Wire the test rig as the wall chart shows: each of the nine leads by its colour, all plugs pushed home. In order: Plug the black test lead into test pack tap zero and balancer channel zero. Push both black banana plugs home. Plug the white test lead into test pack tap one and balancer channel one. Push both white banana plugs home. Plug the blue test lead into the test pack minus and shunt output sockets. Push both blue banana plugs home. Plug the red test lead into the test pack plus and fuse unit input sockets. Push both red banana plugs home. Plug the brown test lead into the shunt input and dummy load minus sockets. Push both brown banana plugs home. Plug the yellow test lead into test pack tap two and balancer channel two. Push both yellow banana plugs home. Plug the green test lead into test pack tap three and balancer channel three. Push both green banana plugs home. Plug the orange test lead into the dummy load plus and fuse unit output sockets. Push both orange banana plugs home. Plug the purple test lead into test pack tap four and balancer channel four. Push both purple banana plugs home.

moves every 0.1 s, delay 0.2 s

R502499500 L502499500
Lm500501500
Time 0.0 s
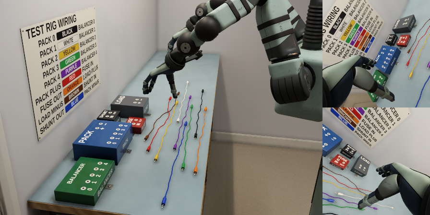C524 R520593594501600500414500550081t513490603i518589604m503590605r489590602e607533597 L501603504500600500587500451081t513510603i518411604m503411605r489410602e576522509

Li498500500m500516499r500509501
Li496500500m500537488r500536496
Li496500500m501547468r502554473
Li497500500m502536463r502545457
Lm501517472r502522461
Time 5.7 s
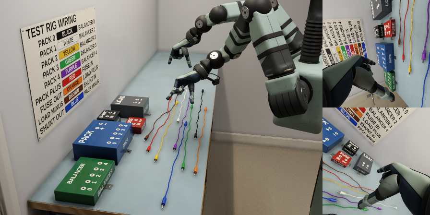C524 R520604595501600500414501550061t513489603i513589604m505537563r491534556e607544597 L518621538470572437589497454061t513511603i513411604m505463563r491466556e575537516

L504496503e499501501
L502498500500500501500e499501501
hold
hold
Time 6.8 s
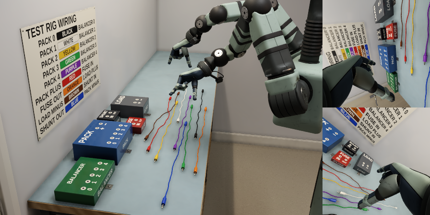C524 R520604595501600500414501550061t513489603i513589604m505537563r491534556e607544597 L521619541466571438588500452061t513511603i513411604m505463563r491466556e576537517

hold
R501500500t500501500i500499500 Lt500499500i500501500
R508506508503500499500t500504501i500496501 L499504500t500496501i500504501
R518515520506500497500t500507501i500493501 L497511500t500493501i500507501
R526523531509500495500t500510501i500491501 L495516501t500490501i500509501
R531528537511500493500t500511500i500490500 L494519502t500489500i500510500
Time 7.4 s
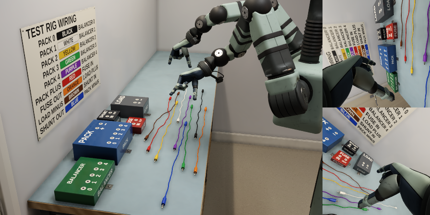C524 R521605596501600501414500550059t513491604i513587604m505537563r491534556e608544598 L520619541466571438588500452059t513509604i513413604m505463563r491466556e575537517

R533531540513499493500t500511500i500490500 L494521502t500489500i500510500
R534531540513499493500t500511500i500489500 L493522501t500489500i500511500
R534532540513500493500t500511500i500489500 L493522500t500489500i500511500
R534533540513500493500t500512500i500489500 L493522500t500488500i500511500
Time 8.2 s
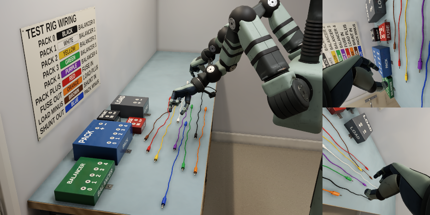C524 R547630629519592534413500549020t513516605i513562605m505537563r491534556e614546610 L514637542466571438588500452021t513484605i513438605m505463563r491466556e567547527

R531532537512500493500t500506499i500492499m500500499r500500499 L494522500t500494499i500508499m500500499r500500499
R529530534511500494500t499500500i499500500m499500500r501500500 L494521500t499500500i499500500m501500500
R526527530510499495500t500502500i500499500m499500500 L495519500t500498500i500502500e485519505
R523524526509499495500t500499500i500502500m500500501 L495517500t500501500i500498500e481519501
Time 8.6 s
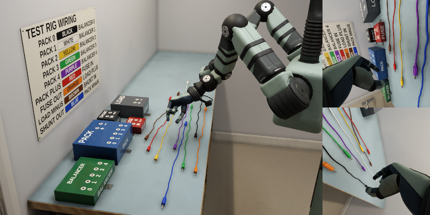C524 R561643646528582550413500549013t513521604i513557605m505536562r491534555e611551616 L511646543466571438588500452013t513479604i513443605m505463562r491466556e563554531

R518522521507500496500 L496517499e483518501
R514520516506500497500r499500500 L497516499
R509513509 L499511499
hold
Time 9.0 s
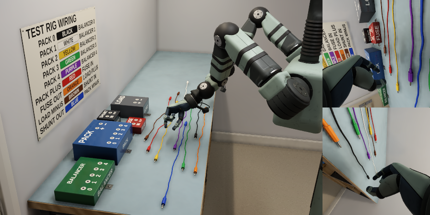C524 R571655659533572560412500548012t513522604i513557605m505536563r492534556e606560621 L509655543466571438588500452012t513478604i513443605m506463562r491466555e556563534

Rm500500499
hold
hold
hold
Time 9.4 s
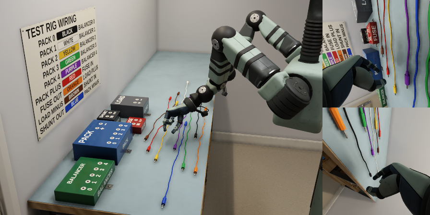C524 R572657661534571562412500548013t513522604i513557605m505536563r491534555e606561621 L509657543466571438588500452013t513478604i513443605m506463562r491466555e556564534

hold
L500499499
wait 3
B500498501
B499492505
R501499499 B499482513
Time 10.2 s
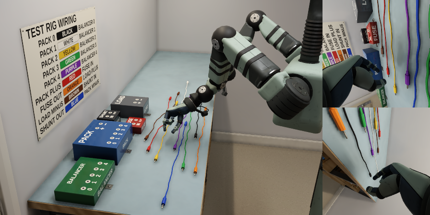C524 R572657660534571562412500548013t513522604i513557605m505536562r491534555e606561621 L508657543466571438588500452013t513478604i513443605m506463562r491466555e556564534

B499470521
B498459527
B498450532
B498443537
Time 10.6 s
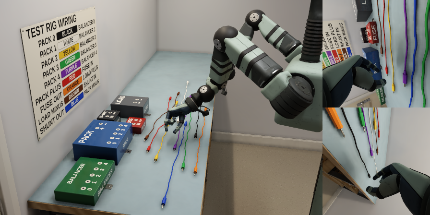C524 R571656663532571563411500545013t513522604i513557605m505536562r491534555e606561626 L511657543468571437589500455013t513478604i513443605m506463562r491466555e559564537

B498439541
L500500499 B498437543
B498437543
B498439541
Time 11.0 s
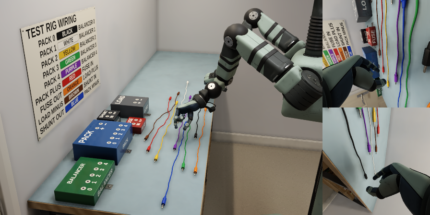C524 R569657675525571566406500535013t513522604i513557605m505536562r491534555e607561641 L522657550475571434593500464013t513478604i513443605m506463562r491466555e570564548

B498443538
B498449534
B498457529
B498466523
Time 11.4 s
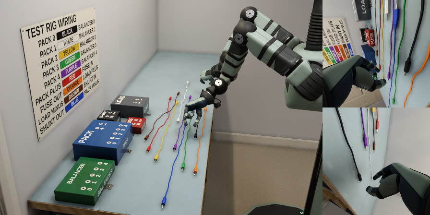C524 R564657689516571568403500523013t513522604i513557605m505536562r491534555e606561662 L533657559484571431597500477013t513478604i513443605m506463562r491466555e582564564

B499477516
B500489508
hold
hold
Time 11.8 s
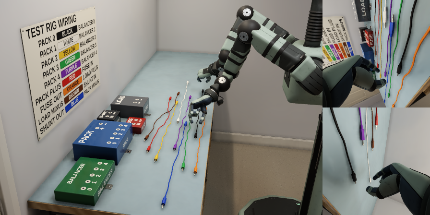C524 R561657695512571569401500517013t513522604i513557605m505536562r491534555e605561668 L538657563488570430599500483013t513478604i513443605m506463562r491466555e586564570

hold
hold
hold
hold
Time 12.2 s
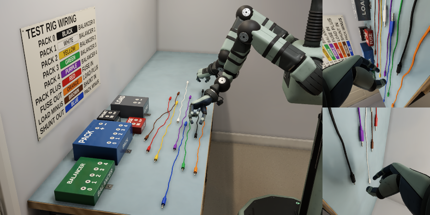C524 R560657694512571570401500517013t513522604i513557605m505536562r491534555e605561668 L538657562488571430599500483013t513478604i513443605m506463562r491466555e586564570

hold
hold
R501510499t500501500 L501511499t500498500i500501500
R501522500 L500522499
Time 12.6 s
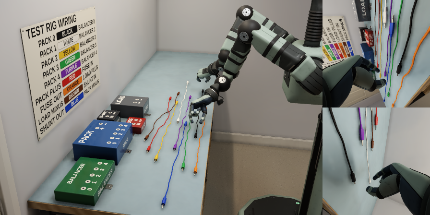C524 R560657695512571569401500517013t513522604i513557605m505536562r491534555e605561668 L538657563488571430599500483013t513478604i513443605m506463562r491466555e586564570

R500527501501500500500t500506499i500496499m500500499r500500499 L500527499t500494499i500505499m499500499r500500499
R500525501t500501500i500499500m500500501r501500500 L499525499t500499500i500501500m499500500r500500501
R501520499t500502500i500499500m500500501 L501521499t500498500i500502500r501500500
R501516499t500505499i500495499m500500498r500500498 L501516499t501494499i501505499m500500498r500500498
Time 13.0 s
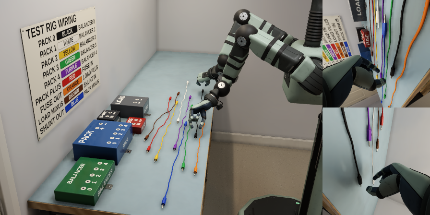C524 R560664695512571570401500517011t513523604i513556605m505537562r491534555e601567668 L537664563488571430599500483010t513476604i513444605m506463562r491466555e584570572

R501511499t500501501i499500501m500501500r499500500 L502512499t500500501i500500501m500500501r500501500
R501508499t500502501i500498501m500500501r500500501 L501508499t500498501i500502501m500500501r500500501
R501504499t500496501i500499501m500500501 L501505499t499498501i499501501
Ri500495500 Lt500496500i500503500
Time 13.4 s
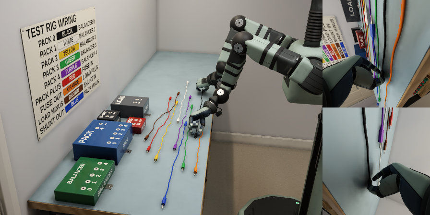C524 R560672695512570570401500517005t513527604i513553604m505537561r492534554e598574667 L537671563488571430599500483004t513472604i514448604m505463561r492466554e582576574

Ri501494500 Lt500495500i500505500
Ri501494500 Lt501498500i501505500
Ri501493500 Lt501495498i501504498m500500499r500500499
Ri501492499 L501503498t502489496i502508496m500500497r500500498
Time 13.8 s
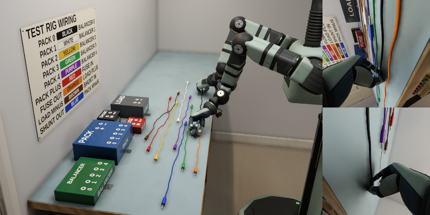C524 R560672695511570570401499517008t512524605i513553606m505537562r492534556e597574666 L537672563487570430599501483002t512471605i513449606m505463563r492466556e582577575

R502501499500501499500t500501500i501491499 L501501498t502485495i502513495r500500497
R502493499499505499500t501508499i502490497r500500499 L501493499501495499500t502487495m500500497
R501483498499510500500t501513497i502486495m500500497r500500497 L501483500501490499500m500500497r500500498
R499469497498516501500t501514496i502487495 L500469502503484500500t501490496i502511496r500500498
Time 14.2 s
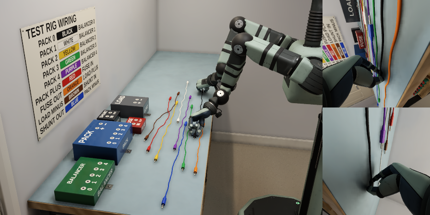C524 R560672695512570570402499518006t512524605i513548607m505537562r492534556e597574666 L537672563488570430599500483000t512469604i513449605m505463560r492466553e582577574

R499460494495520501500t500509497i501492497 L501461504505481499500t501494498i501507498m500500497r500500498
R498455490491523504500t501507498i501494498m500500497r500500498 L501456507509478500500t501495499i501505498r500500498
R498455487488523506500r500500498 L501456510513477501500m500500497r500500498e511473492
R496457484486522509500m500500497r500500498e517474499 L500458511517478503500r500499498e511472488
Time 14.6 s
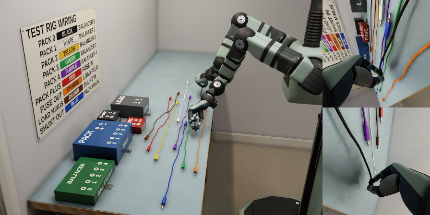C524 R560662694525573564407500537003t512526604i514545606m505537559r492534553e599568664 L537662564502573432600500503000t512470604i513450605m505463557r492466551e584570573

R495460479484520512500r500500498e518474499 L500460510519481505500e509473482
R492463473483517514500 L498463506521484507500e510471476
R490466466482514516500 L495466503522486508500e510472471
R487469461482511518500m500500499r499501499 L493469499524489510500
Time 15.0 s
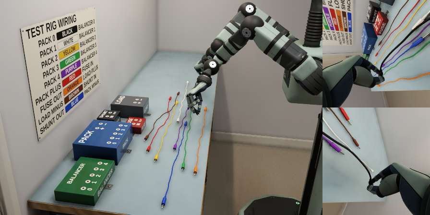C524 R558645687531587539423499564003t513526604i514546606m505537556r492534551e607556664 L538645570517587453594500533001t512470605i513450605m505463555r492465549e588558567

R485471457482508520500 L491472497524491511500
R482474453482505521500 L488474493525494512500
R480476450482503521500 L486476491525497513500
R479479449483502521500 L485479488524499514500
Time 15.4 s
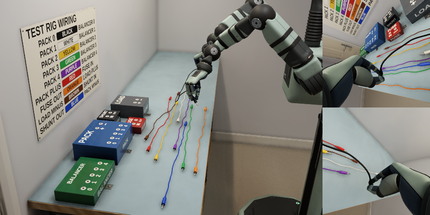C524 R552632671512599510435500576003t513526604i514546606m505537555r491534549e614549666 L535632571509599487588498548001t512470605i513450605m505463555r492465549e592547551

R478482448483500521500 L484482487523500514500
R477484447484500521500 L483484484523500513500e502511440
R476486447484500520500 L481486482522500512500e502518440
R474488446485500518500 L479488478521500511500
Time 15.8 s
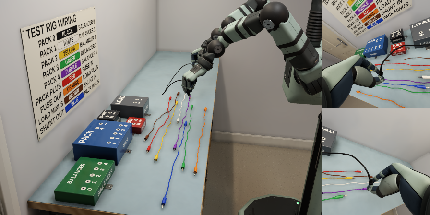C524 R542624649482597486437500578003t513526604i514546606m505537555r491535549e617547667 L527624568490597521587498550001t512470605i513450605m505463555r492465549e594544528

R474490447486500517500 L478489476519500511500
R474491450488500515500i501493497r500501500 L478491473516500510500
R475493453490500513500t501509498i502491497m500501499r500501499 L478493472514500508500
R475495457492500510500t500508498i501493497 L477494470511500506500
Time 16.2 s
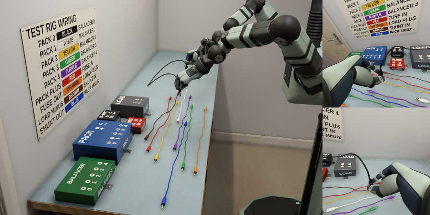C524 R531618626458584466437500578003t513526604i514546606m505537555r491535549e612548660 L518618561475584549587497549001t512470605i513450605m505463555r492465549e596552504

R476496462494500508500t501509498i502491497 L478495470508500505500
R479497468t501507498i501492497m500500499r500500499 L480497471504500503500
R483498474i501493498 L483498474
R491498485500500501500m500499500 L490498485
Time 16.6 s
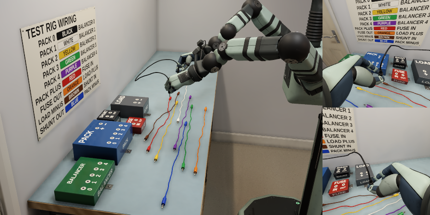C524 R518616605445571456438500578003t513526604i514546606m505538554r491536548e604554645 L507616547468571562587497549001t512470605i513450605m505463555r492465549e599563489

Rm500500501r500500501
hold
hold
R501499501
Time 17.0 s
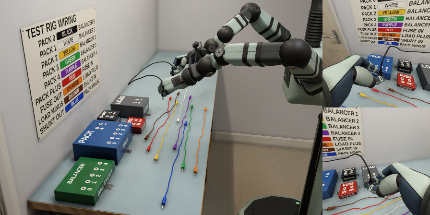C524 R514616599445571456438500578003t513526604i514546606m505537554r491536548e603556641 L503616541468571563587497548001t512470605i513450605m505463555r492465549e599565489

hold
hold
hold
hold
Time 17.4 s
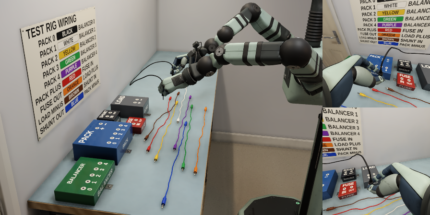C524 R514615600445571456438500578003t513526604i514546606m505538555r491536549e603556641 L503615541468571563587497549001t512470605i513450605m505463555r492465549e599564489

hold
B502504500
B505511500
B508521500
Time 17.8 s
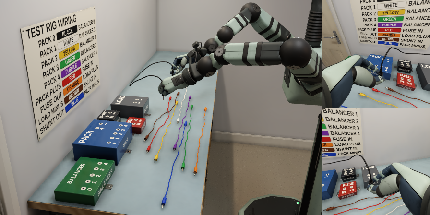C524 R514615600445571456438500578003t513526604i514546606m505538555r491536549e603556641 L503615542467571563587497549001t512470605i513450605m505463555r492465549e599564489

B511529500
L500501497 B515536500
B518543500
B520549500
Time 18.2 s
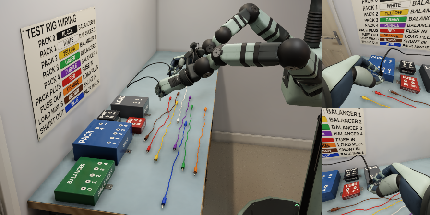C524 R510615594445571456438500578003t513526604i514546606m505538555r491536549e599556634 L499615536467571562587497549001t512470605i513450605m505463555r492465549e595565482

B521554500
B523558500
B524560500
B526562500
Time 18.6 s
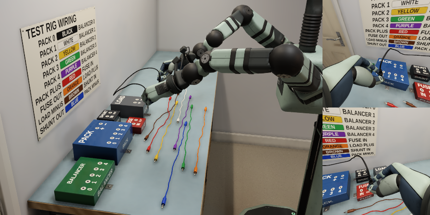C524 R498615576445571456438500578003t513526604i514546606m505538555r491536549e587556616 L487615518467571563587497549001t512470605i513450605m505463555r492465549e583565464

B526563500
B525563500
B524560500
B523556500
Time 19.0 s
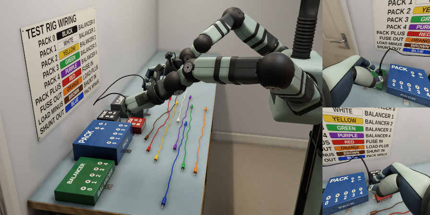C524 R483615552445571456438500578003t513526604i514546606m505538555r491536549e572556593 L472615494467571563587497549001t512470605i513450605m505463555r492465549e568565441

B521552500
B519547500
B517541500
B514534500
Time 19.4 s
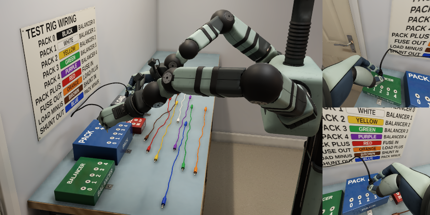C524 R468615528445571456438500578003t513526604i514546606m505538555r491536549e556555568 L457616470468571563587497549001t512470605i513450605m505463555r492465549e552564415

B510526500
B507518500
B504509500
hold
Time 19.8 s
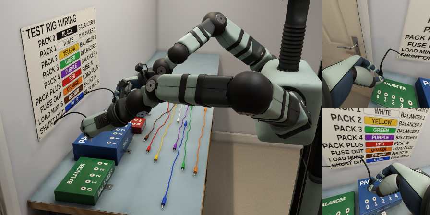C524 R460616517445571456438500578003t513526604i514546606m505538555r491536549e550555559 L449616459468571563587497549001t512470605i513450605m505463555r492465549e546564406

hold
B500500500
hold
Rt500506498
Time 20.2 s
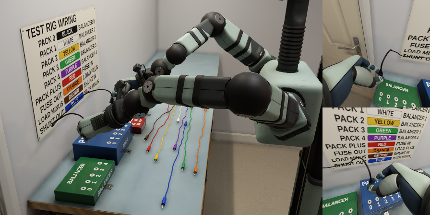C524 R459615516445571456438500578003t513526604i514546606m505538555r491536549e548555557 L448615458467571563587497548001t512470605i513450605m505463555r492465549e545564404

hold
hold
hold
hold
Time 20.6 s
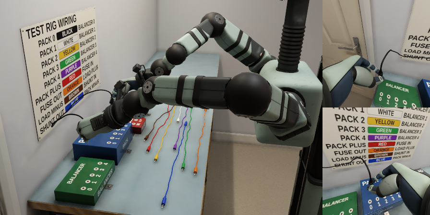C524 R459616515445571456438500578003t513526604i514546606m505538555r491536549e548556556 L448616457468571563587497549001t512470605i513450605m505463555r492465549e544565404

hold
hold
R494507503500487500500 L493509500501513501500
R487515505499474501500 L486520500501525501500
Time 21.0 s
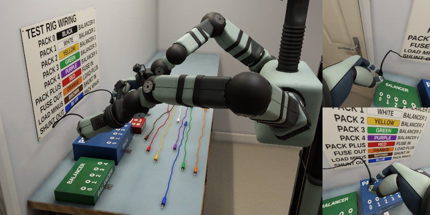C524 R459615515445571456438500578003t513526604i514546606m505538555r491536549e548556556 L448615457468571563587497549001t512470605i513450605m505463555r492465549e544564404

R485526508499471501500t500507499i501492497 L483535499500529501500t501493498
R488533506499474501500t501509498i502491496 L486543500500525502500t500494498
R493534504499482501500t501510498i502490496m500500499r500500499 L492546499501517502500t501493497i501506498
R497532502499490501500t501512497i502489496 L497543499501509501500t500494498i500505499r500499499
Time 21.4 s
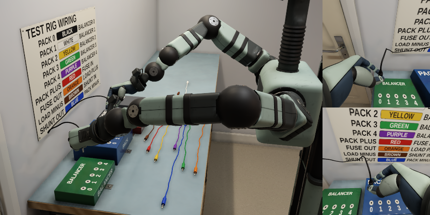C524 R455623516461570441416500555003t512526604i514545606m505538555r491536549e546560568 L443626457488570570598498519001t512470604i513449605m505463555r492465549e540571404

R500528501t501510497i501490496m500500498r500501498 L501536500
R501524501500499501500t501506498i501493498m500500499r500500499 L502532501
R501520502 L501526501t501495499i501506498r500500501
R501516501m500500501r500499501 L500521501
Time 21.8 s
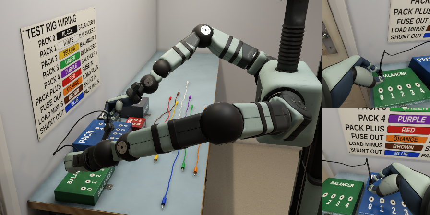C524 R453636516469569435410500544003t513526604i514546606m505538553r491536547e542569574 L442643457496569572600498507001t512469604i513449605m505463555r492464548e533581406

R501509501 L500511501
hold
hold
hold
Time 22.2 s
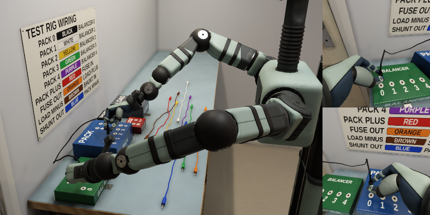C524 R453642517468569435410499543003t513526604i514546606m505538554r491535548e540573573 L441651457496569572600498507001t512470604i513449605m505463554r492464549e531586407

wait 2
R502499502
hold
R502499502
hold
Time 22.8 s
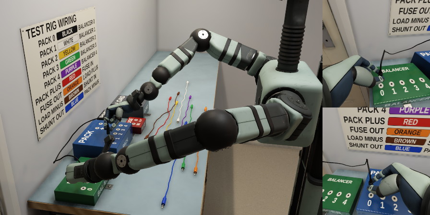C524 R453642517468569435410499543003t513526604i514546606m505538554r491535548e540573574 L441651457496569572600498507001t512470604i513449605m505463554r492464549e531586407

hold
R499500501499500499500 L501503502500500502500
R497500501499500498500 L501506502500500504500
L501505502
L501501501
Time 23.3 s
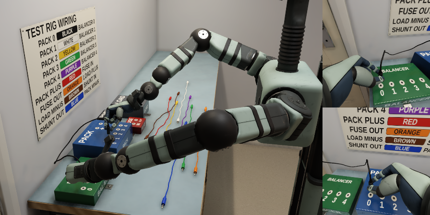C524 R453642517469569435410500544003t513526604i514546606m505538554r491535548e540573574 L441651457495569572600499507001t512470604i513449605m505463554r492464549e530586407

hold
R501499501
hold
hold
